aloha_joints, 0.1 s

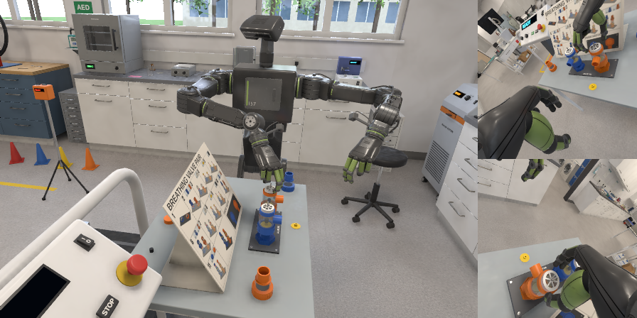R joints 88 12 -95 83 -116 54 -139, 544 84 154, 0 0 -100, 78 63 0, 53, tips 15 14 124, 24 80 125, 7 84 125, -10 41 63, -22 40 56. L joints 88 71 -86 90 103 -58 -23, 520 360 206, -1 0 -100, -78 62 1, 52, tips 15 -13 124, 24 -80 126, 6 -80 125, -10 -40 66, -22 -40 59. Torso joints 457. Base. Camera 1497 114 692, -89 -14 -43, -16 99 3
[1.535, 1.238, -1.497, 1.578, 1.790, -1.010, -0.396, 0.54, 0.015, -0.013, 0.124, 0.024, -0.080, 0.126, 0.006, -0.080, 0.125, -0.010, -0.040, 0.066, -0.022, -0.040, 0.059, 1.529, 0.205, -1.658, 1.442, -2.016, 0.943, -2.423, 0.55, 0.015, 0.014, 0.124, 0.024, 0.080, 0.125, 0.007, 0.084, 0.125, -0.010, 0.041, 0.063, -0.022, 0.040, 0.056, 0.457, 0.000, 0.000, 0.000]

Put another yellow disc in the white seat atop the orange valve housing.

[1.536, 1.239, -1.497, 1.580, 1.789, -1.009, -0.395, 0.54, 0.015, -0.013, 0.124, 0.024, -0.079, 0.126, 0.006, -0.080, 0.125, -0.010, -0.040, 0.066, -0.021, -0.040, 0.059, 1.570, 0.210, -1.634, 1.454, -1.972, 0.979, -2.438, 0.55, 0.015, 0.013, 0.124, 0.024, 0.081, 0.125, 0.007, 0.081, 0.125, -0.010, 0.041, 0.064, -0.022, 0.040, 0.057, 0.457, 0.000, 0.000, 0.000]
